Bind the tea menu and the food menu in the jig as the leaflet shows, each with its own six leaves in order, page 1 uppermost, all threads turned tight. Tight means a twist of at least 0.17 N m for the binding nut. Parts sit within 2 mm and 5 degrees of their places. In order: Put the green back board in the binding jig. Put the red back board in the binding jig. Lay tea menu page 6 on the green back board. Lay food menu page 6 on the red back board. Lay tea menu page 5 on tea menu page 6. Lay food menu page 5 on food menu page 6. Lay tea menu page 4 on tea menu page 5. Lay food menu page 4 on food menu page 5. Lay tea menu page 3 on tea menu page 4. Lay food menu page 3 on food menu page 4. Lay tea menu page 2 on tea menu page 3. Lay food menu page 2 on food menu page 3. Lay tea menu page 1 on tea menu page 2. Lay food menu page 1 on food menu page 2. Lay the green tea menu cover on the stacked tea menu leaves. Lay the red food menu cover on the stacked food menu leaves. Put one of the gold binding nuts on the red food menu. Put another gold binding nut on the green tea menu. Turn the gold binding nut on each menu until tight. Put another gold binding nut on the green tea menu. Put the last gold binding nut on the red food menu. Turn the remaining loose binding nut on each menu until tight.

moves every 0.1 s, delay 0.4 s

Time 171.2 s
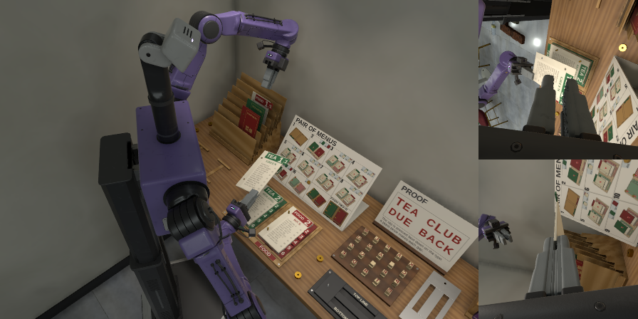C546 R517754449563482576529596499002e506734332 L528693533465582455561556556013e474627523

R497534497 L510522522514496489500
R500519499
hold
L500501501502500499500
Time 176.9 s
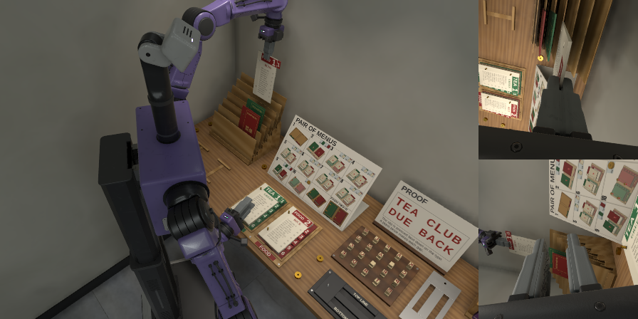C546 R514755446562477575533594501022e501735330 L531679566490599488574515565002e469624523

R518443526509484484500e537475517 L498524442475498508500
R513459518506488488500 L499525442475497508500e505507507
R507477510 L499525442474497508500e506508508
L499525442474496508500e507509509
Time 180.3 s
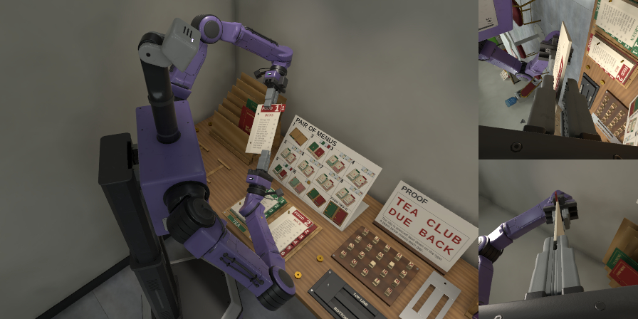C546 R527718470525448581558576530002e525725346 L530700510474552419558576530013e474632531

R500513483498501503500 L501491514504501501500
R500526467496502506500 L501483527508502502500
R502537454493503511500 L498479533513505503500e501497495
R506541448491505514500 L494480532518506504500
R509544447490506516500 L491484530522508504500
R512545446489508516500 L491487530524507503500
R512547447489509516500 L494493531524507501500
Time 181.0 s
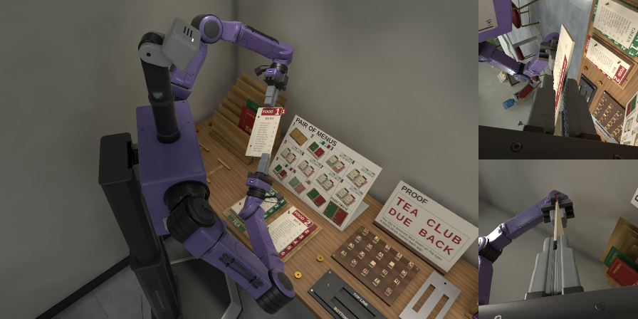C546 R527721467527450582556578528002e523724342 L530698514473555421558575532013e474632531

R513547448490511515500 L496498533524506499500
R513548448490513514500 L500506533524504496500
R514548448491515513500 L503511534524502493500
R514548448492516513500 L507518534523500490500
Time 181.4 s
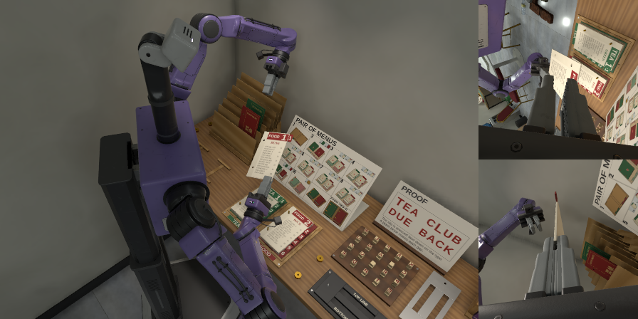C546 R529735450539465585544588516002e516720327 L528692524466569436558569544013e474629527

R513549449493517513500 L510523534523498488500
R513549451494518512500 L512528533522497486500
R512549456494517511500 L513529531520496486500
R508548469496512507500 L510522522515497489500e499495490
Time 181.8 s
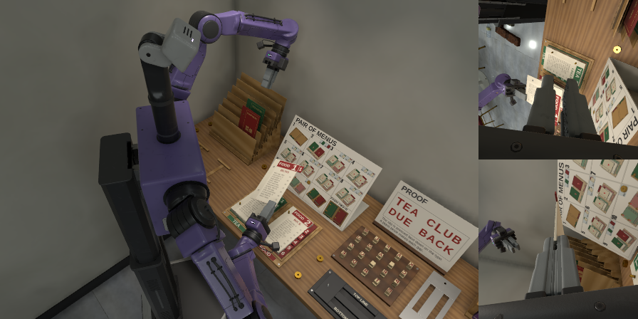C546 R533751433555482582530595501002e508715318 L528693534466584458562554557013e474626522

R504545483 Le500497492
R502532495
R501518499 L501501501
hold
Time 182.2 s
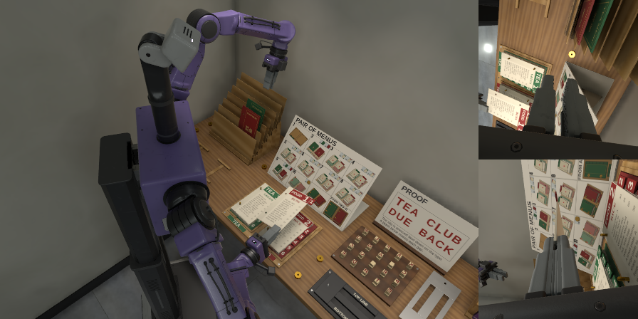C546 R537766417571496570516598490002e503714314 L531701545479595479566530569013e472624518

hold
hold
hold
R499500500 L489514510499503502500
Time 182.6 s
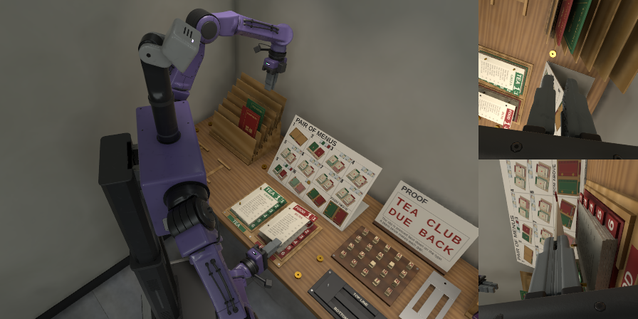C546 R539778412575500566512598487002e503719317 L533704548485598486566521572013e472623516

R499502499 L479528520499507504500
R498504500 L471541530499509502500
R499506501 L472546532500508499500
R499507501 L476551526501505496500
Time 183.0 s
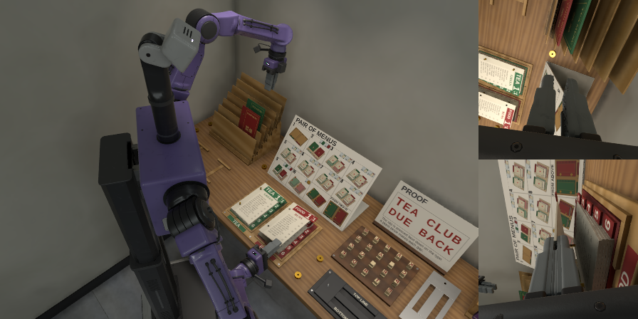C546 R538778413575500566512598487002e503719317 L533704548485598486566521572013e472623516

R500508500 L481551517501503495500
R500508499 L488538508
R500507499
R500505500
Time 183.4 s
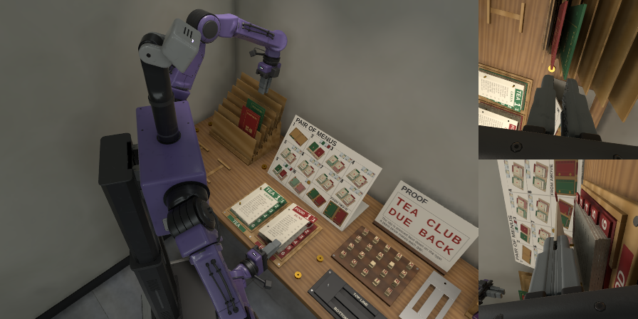C546 R538779413575500566512598487002e503720317 L526715556482597486571523567013e472626522

hold
hold
L500500500
hold
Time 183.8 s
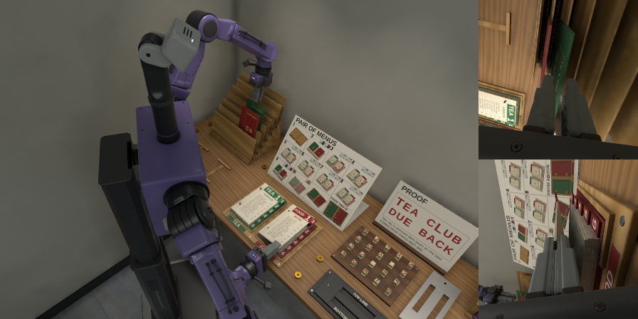C546 R538782412575500566512598487002e503721318 L521728560485598487574520565013e471628527

hold
L499507499
L499514499
L498520498
L498521498
R500500500 L498515499
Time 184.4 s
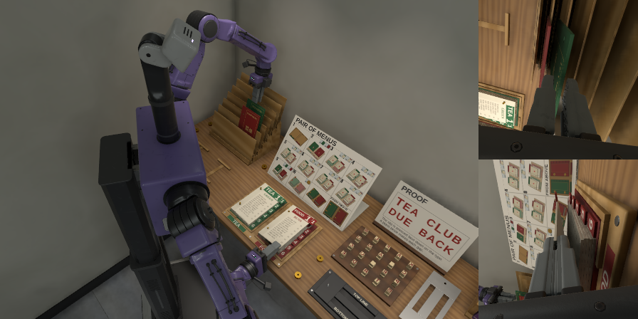C546 R538783413575500566512598487002e503722319 L521729560486598487574519565013e471628528

hold
hold
R499500500500500500511 L500500499500500500487
hold
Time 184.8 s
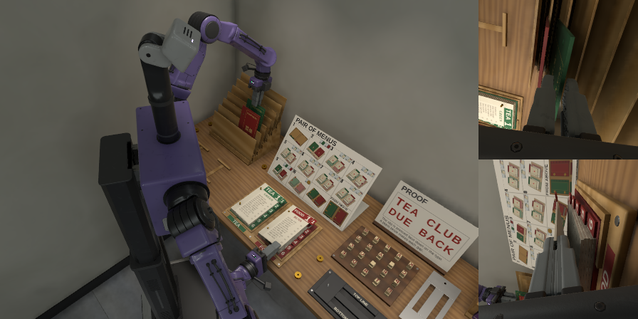C546 R538783413575500566512598487002e503722319 L521734560485598487574519565013e473630529

R500500500
hold
L501500501501500499500
hold
